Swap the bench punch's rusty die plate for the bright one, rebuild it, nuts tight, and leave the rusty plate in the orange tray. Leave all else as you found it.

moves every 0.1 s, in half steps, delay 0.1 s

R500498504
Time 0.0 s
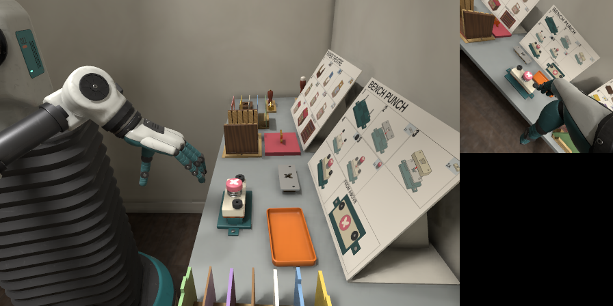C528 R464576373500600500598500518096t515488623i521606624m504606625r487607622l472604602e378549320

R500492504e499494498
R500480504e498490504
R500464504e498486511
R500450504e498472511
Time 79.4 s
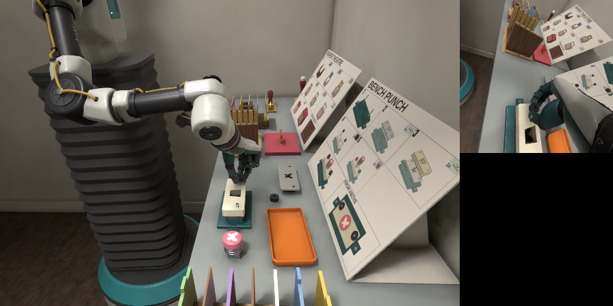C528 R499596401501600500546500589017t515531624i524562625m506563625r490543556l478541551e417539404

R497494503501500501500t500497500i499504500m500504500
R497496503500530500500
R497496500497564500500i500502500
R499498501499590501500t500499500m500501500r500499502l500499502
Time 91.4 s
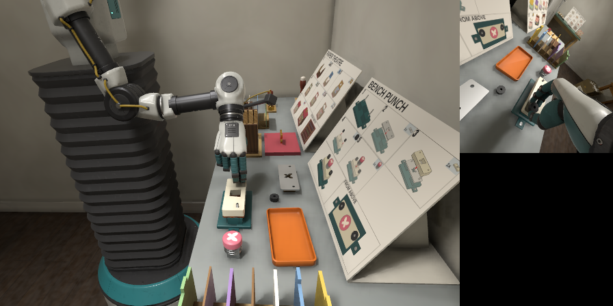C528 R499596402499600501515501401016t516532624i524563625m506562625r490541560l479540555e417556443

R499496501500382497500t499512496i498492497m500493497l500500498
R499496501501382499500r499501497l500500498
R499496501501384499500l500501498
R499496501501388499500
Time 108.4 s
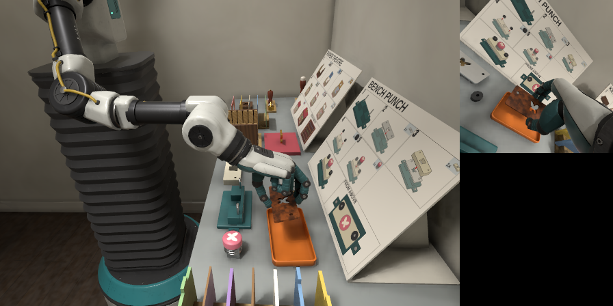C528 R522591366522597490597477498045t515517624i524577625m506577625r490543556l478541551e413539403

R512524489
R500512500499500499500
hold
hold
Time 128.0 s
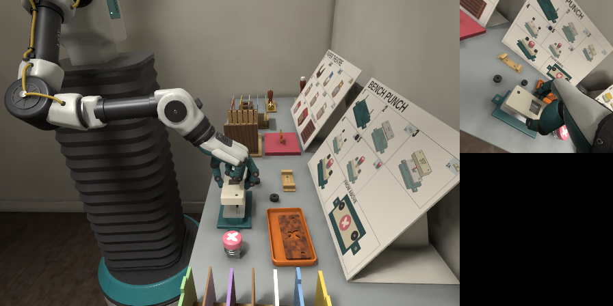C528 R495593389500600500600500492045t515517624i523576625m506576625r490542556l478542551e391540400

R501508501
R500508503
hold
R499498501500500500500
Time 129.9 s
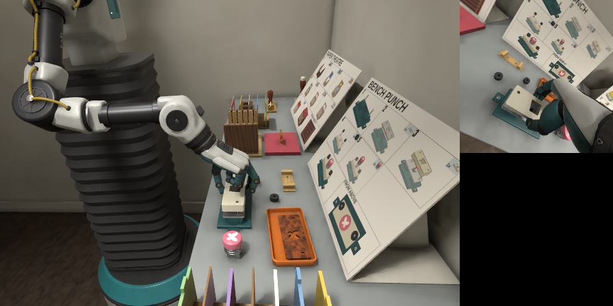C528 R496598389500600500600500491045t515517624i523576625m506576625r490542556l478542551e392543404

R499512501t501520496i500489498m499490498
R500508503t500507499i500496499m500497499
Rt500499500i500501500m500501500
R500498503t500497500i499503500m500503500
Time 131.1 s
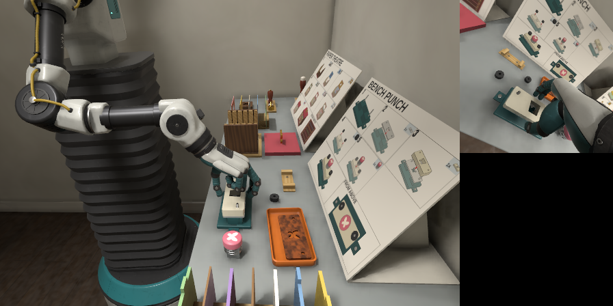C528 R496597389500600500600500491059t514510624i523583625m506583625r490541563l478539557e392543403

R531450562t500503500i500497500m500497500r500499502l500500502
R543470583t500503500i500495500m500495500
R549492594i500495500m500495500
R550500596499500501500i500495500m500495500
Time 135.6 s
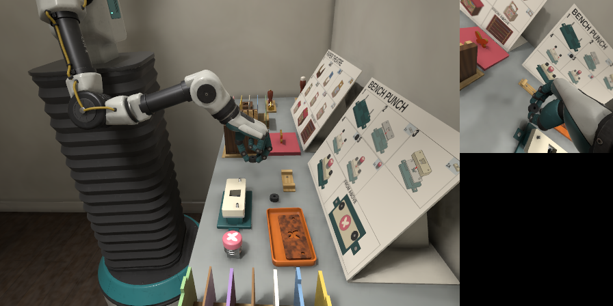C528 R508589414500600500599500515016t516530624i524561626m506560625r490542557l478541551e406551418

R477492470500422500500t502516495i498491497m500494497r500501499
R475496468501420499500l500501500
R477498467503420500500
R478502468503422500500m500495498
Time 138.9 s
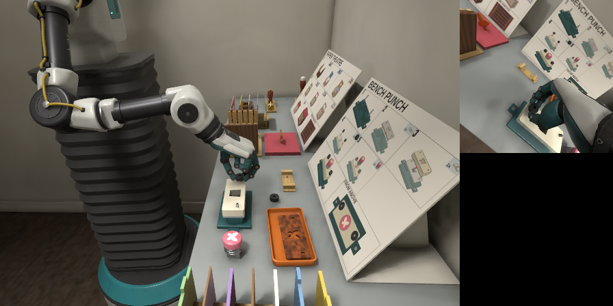C528 R499596402500600501600500491015t516531624i525561626m506561625r490543556l478542551e395550413

R498498504499610501500
R498498504499616501500
R498498504499618501500
R500496503499616501500
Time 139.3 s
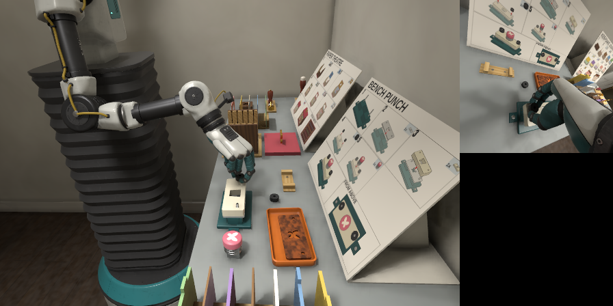C528 R499596402500600501566501425015t516531624i525561626m506561625r490543556l478542551e403557433

R500496503499618501500
R500496503497618503500t501514496i497489496
R500496503499618501500
R500496503499618501500t501513497i497490497m500494498
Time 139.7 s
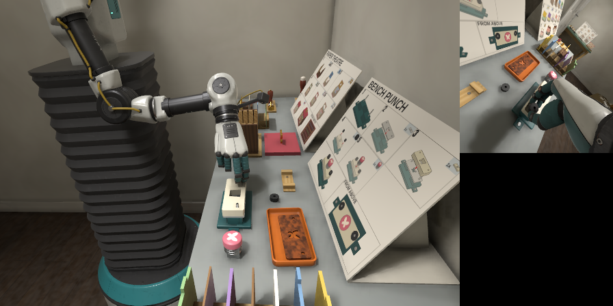C528 R499596402501600501492501400015t516531624i524561626m506560625r490543556l478542551e422555444

R500496503499592501500t501506499i499496499m500497499
R500496503500558503500t501500500i501501500m500501500
R498496504501518501500t501498500i501503500m500503500
R498496504500486500500t501496500i500505500m500504500
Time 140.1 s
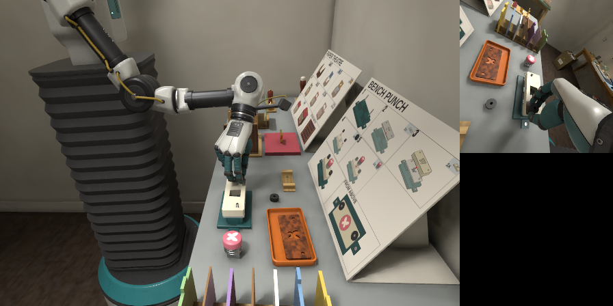C528 R499596402500600500451500413018t515529624i525562626m506562625r490543556l478542551e434549445

R499496501500448500500t501496500i500504500m500504500
R499496501500414500500t500498500
R496496501500394500500
R496496501499386499500i500503500m500501500r500500503l501498502
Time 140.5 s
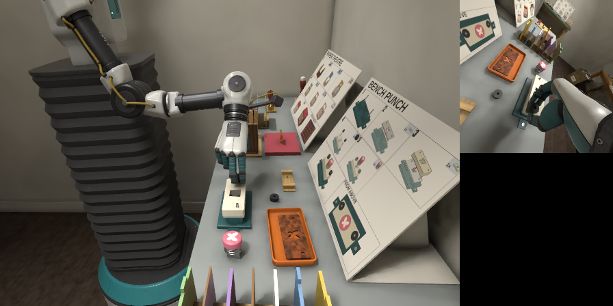C528 R499596402499600501498501400025t516526624i525566626m506566625r490543556l478542551e421555444

R496496501499384499500t499500500i499502500m500501500r500499504l500499503
R497496500501384499500r500498507l501498506
R499496501501384499500r500499504l500499504
R500496500501384499500r500500504
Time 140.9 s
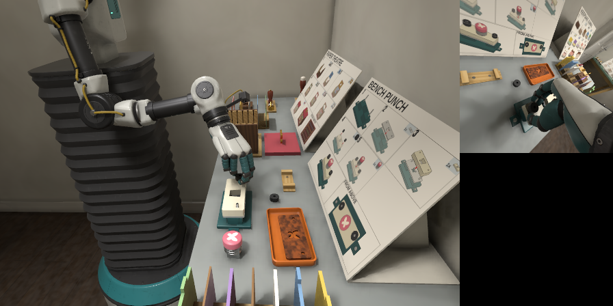C528 R499596402499600500570501429027t515526624i524568626m506567625r490541562l478540556e403557432

R499496501501388499500r500500502l500500502
R500496500501392499500i500499500r500500502
R501496501501396499500r500500502
R501496501501400499500r500500502l501500501
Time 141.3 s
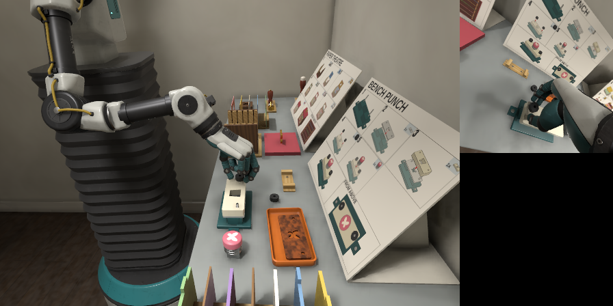C528 R499596402499600499600501495027t515526624i524568626m506567625r490541564l478540558e396549413

R500496500501402499500l501500501
R500496500503404500500r500499501
R503494500503404500500t500503500i500495500m500497500
R503494500503402500500t500505500i500493500m500495500
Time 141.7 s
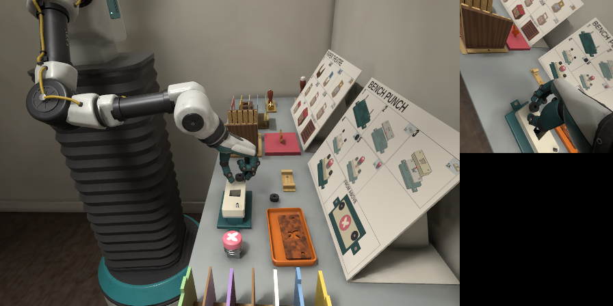C528 R499596401500600499582501557025t515527624i524567626m506567625r490540566l479540559e403541402

R501494501503398500500t500505500i500494499m500495500
R500494503503416500500t500505500i500497499m500495500
R498494504503454500500t500502499i499495498m500499499
Rt500508497i499493498m500497498r500500498l500500499
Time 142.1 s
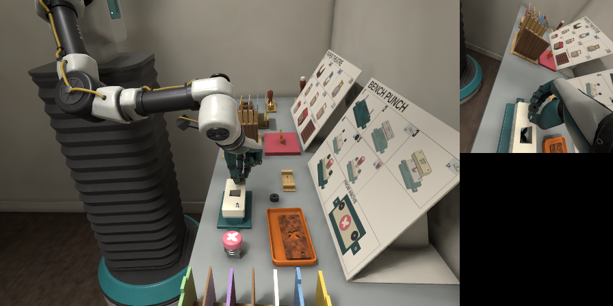C528 R499596402500600500541500591018t516530625i524563626m506562626r490540566l479540559e418539405

Rt501514495i498490497m500495497r500500497l500500497
R497494500500500500500t501515495
Rm500494498r500500497
Rr500500497l501501498
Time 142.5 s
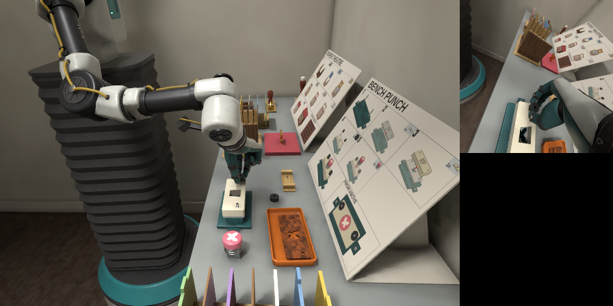C528 R499596401500600501540499592015t515532624i524562625m506562625r490540563l479540556e418539405

Ri498491497l501501498
Rr500500497l501501498
Rm500494497l500500498
R497492500499500501500r500501497l500500498
hold
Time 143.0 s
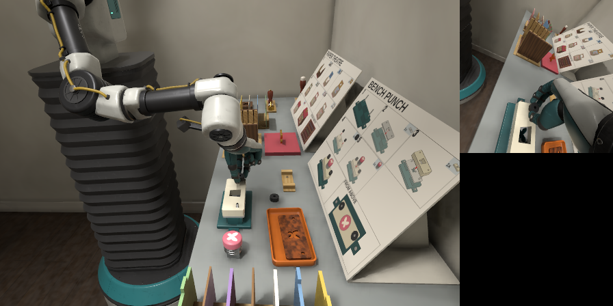C528 R499596401500600501540499592015t515532624i524562625m506562625r490540559l479541553e418539405

Rt501513496r500501498l500501498
hold
Rr499501499
R497492500500506500500
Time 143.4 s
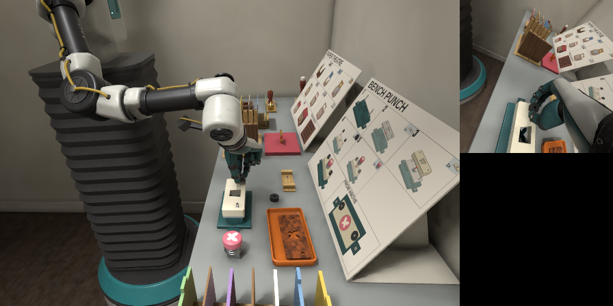C528 R499596401500600500540500592015t515532624i524562625m506562625r490541557l478541551e418539405

R497494500500540500500
R497494500499578499500r500501499
R496494501499596499500
R496494501499598499500
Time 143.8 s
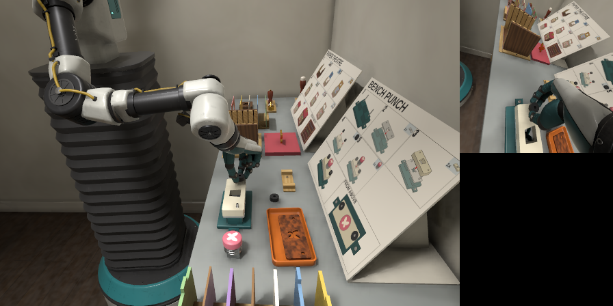C528 R499596401499600500574500567015t515533624i524563626m506562625r490542556l478542551e406540402

R499494501500596500500
R499494501499594499500
R499494501499594499500
R499494501499598499500t501510497m500494498r500501499
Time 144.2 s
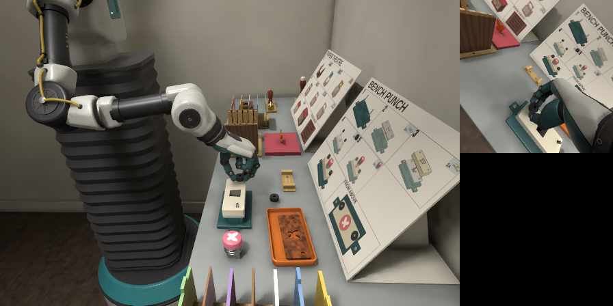C528 R499596402500600501600500509015t515533624i524563626m506562625r490542556l478542551e396547408

R499494501497602500500t501509498i498491498m500495498
R499494501497608500500t500508498i499492498
R499494501499614501500
R499494501499616501500t500510497i498491497
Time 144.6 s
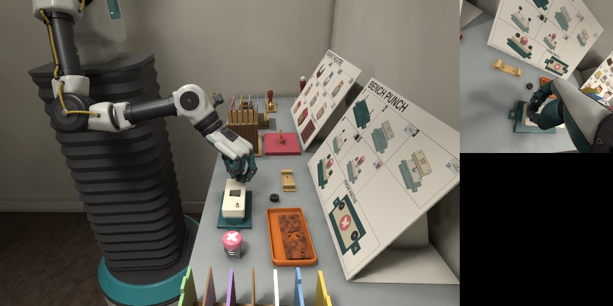C528 R499596402500600501586500450016t516532624i525563626m506562625r490543556l478542551e397554422

R499494501499618501500t500509498i498492498m500496499
R499494501496616501500
R499494501497618503500t500509497
R499494501499616501500
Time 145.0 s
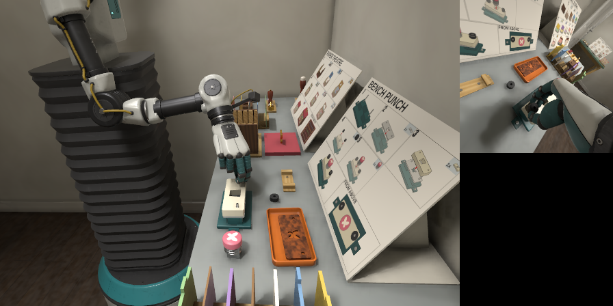C528 R499596402500600501524501403016t515531624i525562626m506561625r490543556l478542551e411557440

R500494500499618501500i498493498m500497499
R499494501499594501500t501505499i499497499m500499499
R499494501499560501500t501500500i500501500m500501500
R497494503500520500500t501498500i500503500m500502500
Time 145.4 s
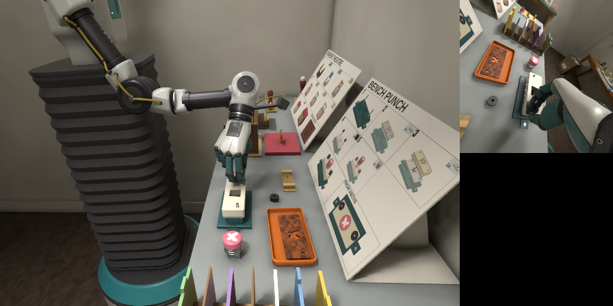C528 R499596402500600500453500412017t514530624i524562626m506562625r490543556l478542551e433550445

R496494501500490500500t501496500i500505500m500504500
R499496501500452500500t501496500i500507500m500506500r500498502l500499501
R499498501500416500500i500504500m500504500r500499504l500499503
R497498503501394499500t500499500r500497505l501497504
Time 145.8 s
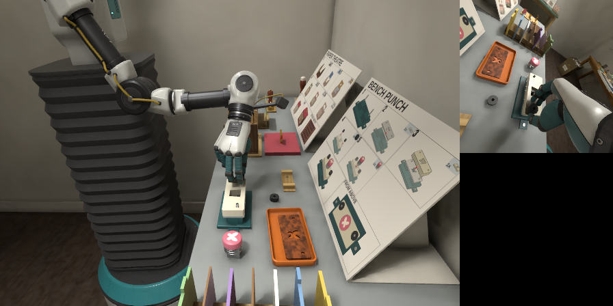C528 R499596402499600500478500402028t515526624i524569626m506567625r490542557l478541552e426553445

R496496501501386499500r500499506l501499506
R496496501499384499500l500500504
R497496500499384499500i499499499r500500504l500500503
R499496501500384497500l500500502
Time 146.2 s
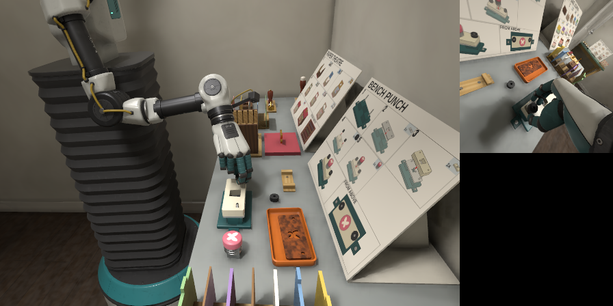C528 R499596402499600500553500415028t515525624i524568626m506567625r490540563l478540558e407558437

R499496501501384499500r500500502
R499498501501386499500r500500502l500500501
R500496500501392499500
R501496501501396499500
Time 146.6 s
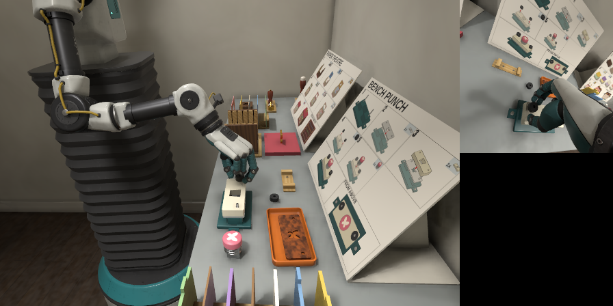C528 R498596401499600499597501476027t515525624i523568625m506567625r490540566l478539559e396552417

R500494503503400500500
R500496503503402500500
R500496500503404500500
R503496500503404500500t500501500m500499500
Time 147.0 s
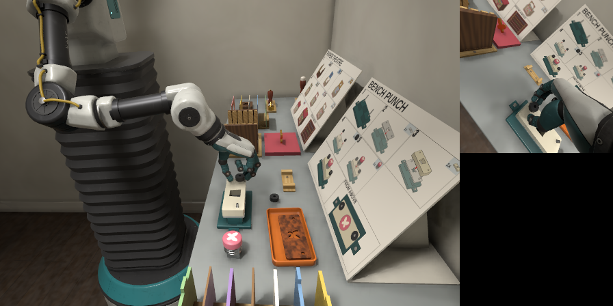C528 R498596401499600499591501542027t515525624i523568625m506567625r490540566l478539559e399543403

R503494500503402500500t500505500i500496500m500495500
R501494501503398500500
R500494503504414499500t500505500m500498500
R498494504503450500500t500504500i500501500m500502500
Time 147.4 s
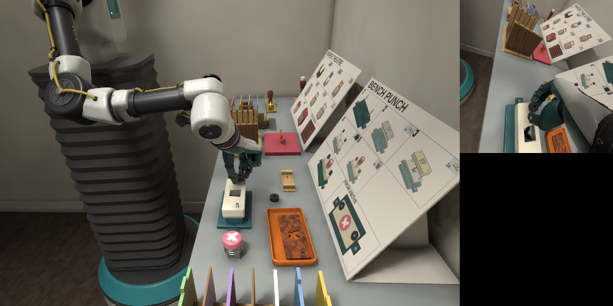C528 R499596401500600500547500588020t515530624i523566625m506564625r490540566l478539559e415539404

Rt500502499i500499499m500498499
Rt500507498i500496499m500495498r500500498l501500499
Rt501512496i499493498m500492497r500500497l501500497
Rt501513496i499493499
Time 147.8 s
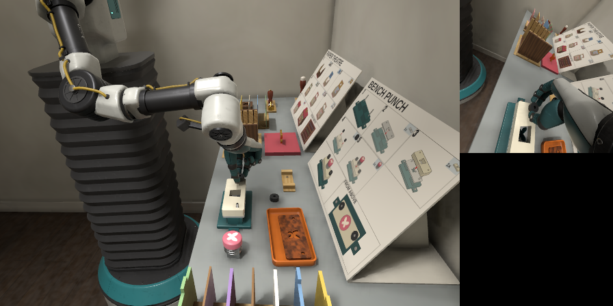C528 R499596401500600500540500592017t515533624i524565625m506564625r490540565l479539558e418539405

Ri499493498m500492497r500500497
R499496501500518500500t501507498i499496499m500495498r500500497l501500498
R499498501500556500500l501501498
R496496501500588500500t501508497r500500497l500501498
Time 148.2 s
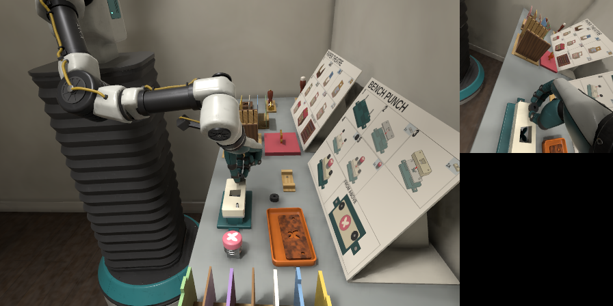C528 R499596401499600500553500585017t515532624i523564625m506563625r490540561l479540555e413539403

R496496501499598499500m500495499r500500497l500500498
R497498503499596499500t501510497i499494499m500494498l500500498
R500498503499594499500t502510497i499493498m500492497r500501497l500500498
R500498503500596500500t502512497i499492498l500501498
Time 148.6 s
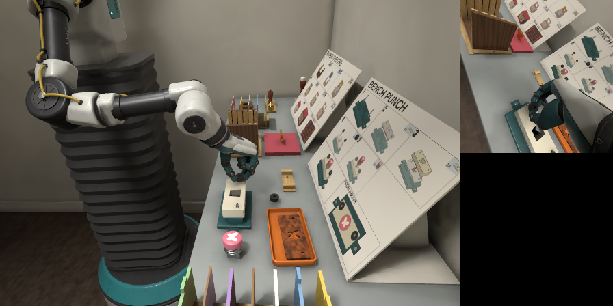C528 R499596401500600500594500535016t515533623i523565625m506563625r491540558l479540553e398543404

R500498503500596500500
R500498503497600500500i499493498r499501499l500501499
R500498503497604500500t501512496l500501499
R500498503499610501500
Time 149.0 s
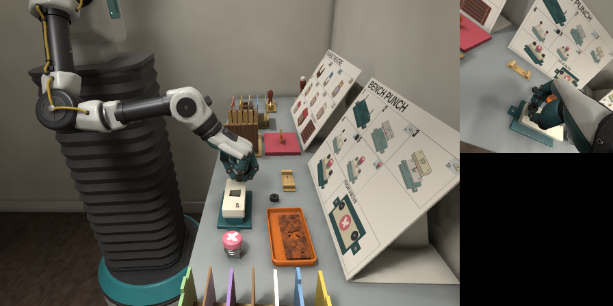C528 R499596402500600501595500468016t516533624i524564625m506563625r490541557l478541551e396553419

R501498501499614501500r500502499
R501498501499616501500
R500498500499616501500
R500496500499616501500
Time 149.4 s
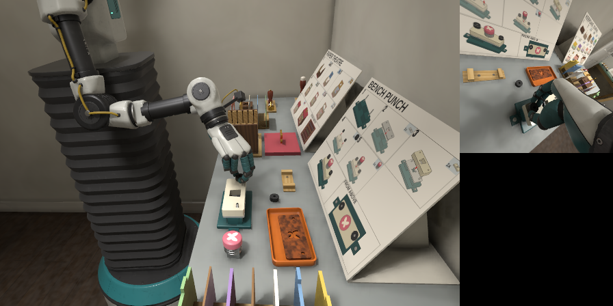C528 R499596402500600501545501411016t516532624i524564625m506562624r490543556l478542551e408558438

R500496500497618503500
R500496500497618503500t500512497i499495499m499496499
R500496500499610501500t500507498i499497499m500498499
R500496500499582501500t500503499i500499500m500499500
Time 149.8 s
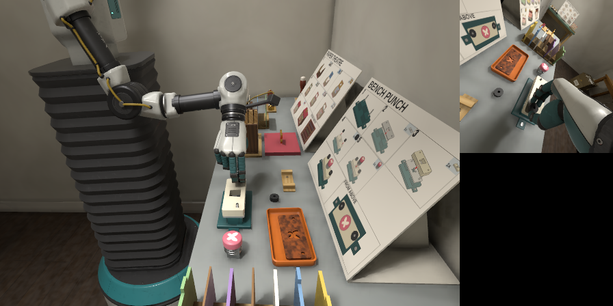C528 R499596402500600500468500405016t515531624i524563625m506562625r490543556l478542551e429552445

R497496500499544501500t501499500i500501500m501501500
R497496500500506500500t501498500i500504500m500503500
R499496501501474499500
R499498501501436499500i500502500
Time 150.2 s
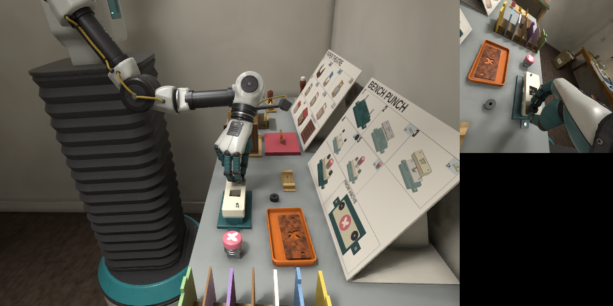C528 R499596402500600500457500410022t515528624i524566625m506564625r490543556l478542551e432550445

R497498503500406500500t501500500i500499500
R496498501500390500500i500499500
R496496501500386500500
R496496501500384497500
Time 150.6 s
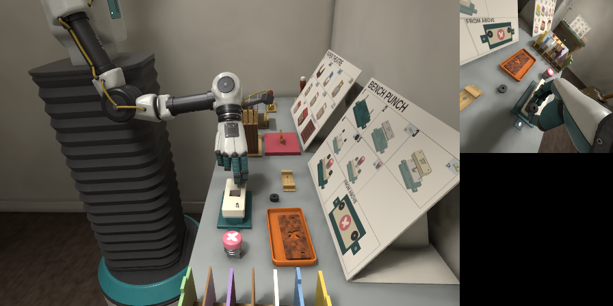C528 R499596402499600501523501403023t516528624i524566625m506565625r490543556l478542551e415557441

R499496501500384497500
R499496501500384497500t500499500i500501500m500501500r500499502l500499501
R500496503501384499500
R500496503501386499500t499498500m500502500r500498506l501498505
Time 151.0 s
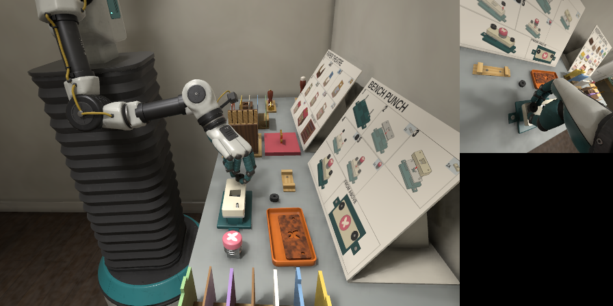C528 R498596401499600500586501448024t516528624i524566625m506566625r490542557l478541551e399555426

R501496501501392499500r500499504l501499504
R500496500501396499500
R500496503503400500500r500500502l500500502
R500496503503402500500r500499503l500499502
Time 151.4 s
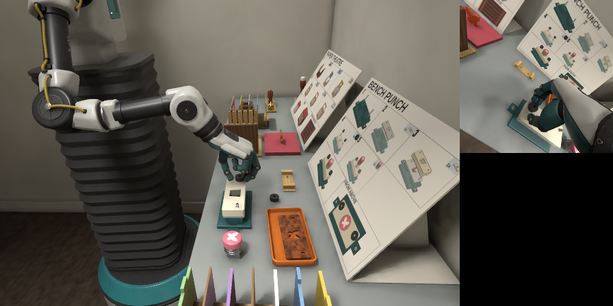C528 R498596401499600499600501508026t515526624i524567625m506567625r490541561l479540555e395548411

R501496501503404500500l500500502
R503494500504402499500t500504500i500502500m500496500r500499504l500500503
R501494501503400500500
R501494501503398500500t500504500m500501500
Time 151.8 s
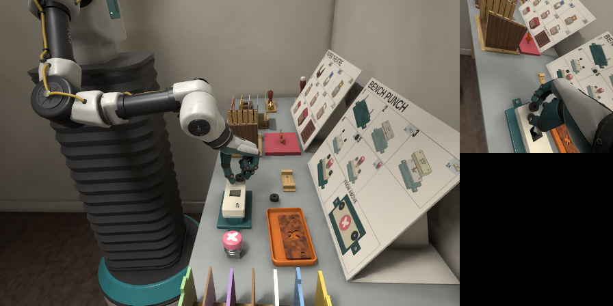C528 R499596401500600499568501574024t515529624i524568625m506566625r490540566l478539559e408540402

R500494506503426500500t500504500i500502500m500502500
R500492506503464500500t500501500m501500500
Rt500502499i500499500m500496499r500500499
Rt501508498i500496500m500494499r500500497l501500498
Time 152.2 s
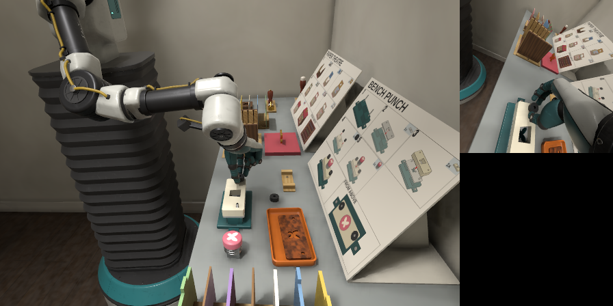C528 R499596401500600500540500592023t515531624i524570625m507566625r490540566l478539559e418539405

Rt501514496i499493499m499493498
Rt501511497i499495499r500500497l501501497
R499496501500502500500t501512496i499495499m500492497r500500497
R499498501499532499500t501508498i500499500m500494498r500500497l500500498
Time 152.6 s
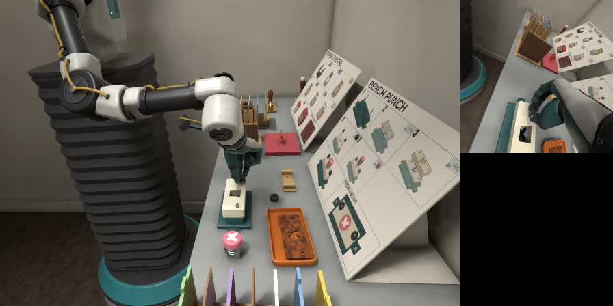C528 R499596401500600500540500592017t515533624i523565624m506564625r490540563l479540556e418539405

R499498501499572499500r500500497l500500498
R497498503500596500500r500500497l500500498
R497496503500598500500t500509497i500497499l500501498
R498498504500596500500t500510497i499496499m500494498r500501497l500501498
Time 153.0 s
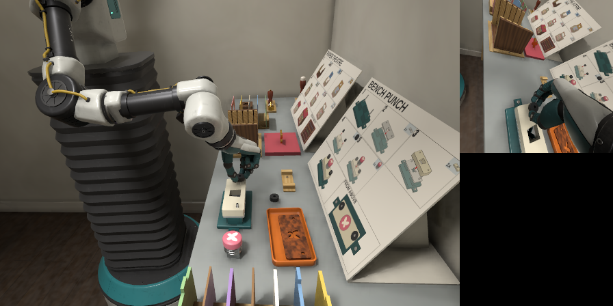C528 R499596401499600500582501557017t515534624i523566625m506564625r490540559l479540554e403541402

R500498503499594499500t501512496i499495499m500492497l500501498
R500498503499594499500l500501498
R500498503499596499500t501512496i499494499m499491497r499501499
R500498503497602500500
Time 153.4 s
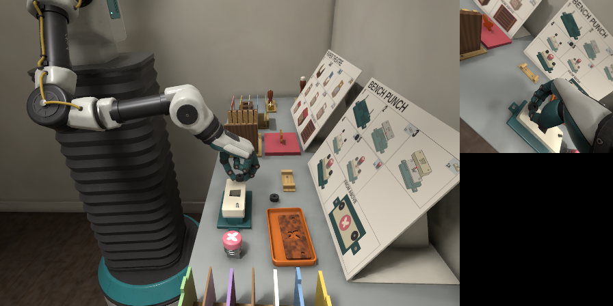C528 R498596402500600501600500496016t515534624i523566625m506563625r490541557l478542551e395549411

R501498501497606500500r500501499
R501498501499612501500
R501498501499616501500
R501498501499618501500t500513496m500494498r499502499
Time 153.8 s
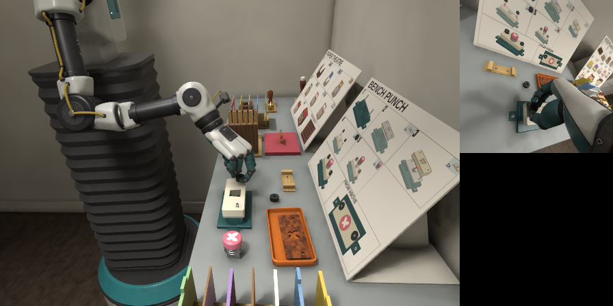C528 R499596402500600501571501429016t516533624i523565625m506562625r490542556l478542551e402557431

R501498501497618503500t500512496i500496498m500495498
R500498500497618503500t500514496i500495499
R501498499499616501500m500494498
R501498499499616501500i499496499
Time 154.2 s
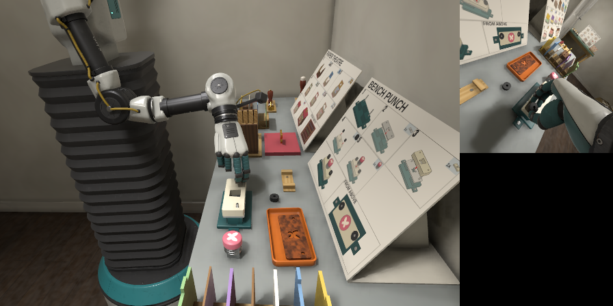C528 R499596402500600501498501400016t515533624i524564625m506562625r490543556l478542551e421555444

R499496499499600501500t501508498i499498499m500497499
R499496499499568501500t501501500i500501500m500499500
Rt501498500i500503500m500502500
R497498500500494500500t501498500i500504500m500503500
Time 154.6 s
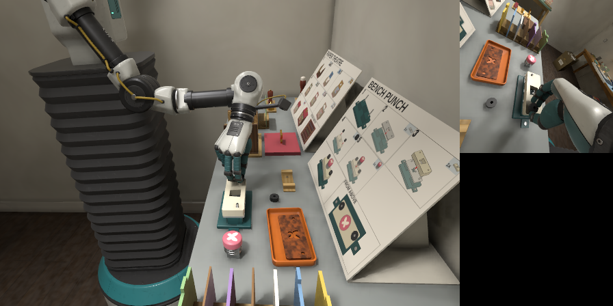C528 R499596402500600500450500413019t514530624i524565625m506562625r489543556l478542551e434549445

R497498500500460500500i500502500
R499498501500422500500i500498500
R497498503500398500500
R496498501500386500500t501500499
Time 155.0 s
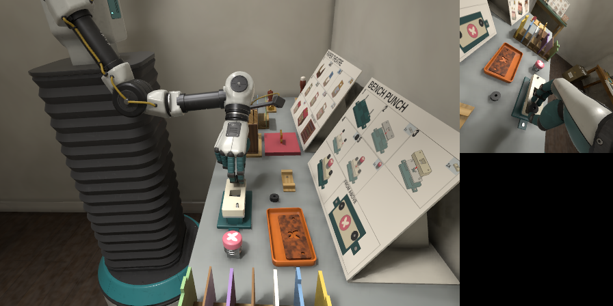C528 R499596402499600500493500400022t515529624i524565625m506565625r489543556l478542551e422555444

R496496501501384499500
R497496500501382499500
R499496501501382499500
R499496501501384499500
